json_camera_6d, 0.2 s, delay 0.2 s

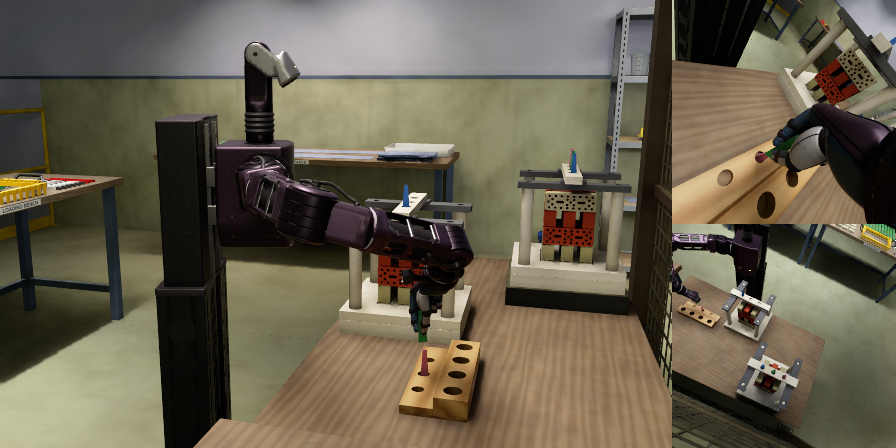R 162 196 1292, 1 98 21, -25 -20 95, 3, tips 13 31 104, 20 47 105, 5 46 105, -8 34 52, -18 34 47. Base. Camera 586, 0 -98 -21
{"arm": {"position": [0.162, 0.196, 1.292], "rotation": [-0.969, 0.057, -0.238, -0.245, -0.197, 0.949], "gripper": 0.003, "thumb": [0.013, 0.031, 0.104], "index": [0.020, 0.047, 0.105], "middle": [0.005, 0.046, 0.105], "ring": [-0.008, 0.034, 0.052], "little": [-0.018, 0.034, 0.047]}, "base": [0.000, 0.000, 0.000]}

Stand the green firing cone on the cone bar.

{"arm": {"position": [0.180, 0.111, 1.354], "rotation": [-0.969, 0.055, -0.239, -0.245, -0.202, 0.948], "gripper": 0.000, "thumb": [0.013, 0.034, 0.103], "index": [0.020, 0.047, 0.104], "middle": [0.005, 0.046, 0.104], "ring": [-0.008, 0.034, 0.052], "little": [-0.018, 0.034, 0.047]}, "base": [0.000, 0.000, 0.000]}
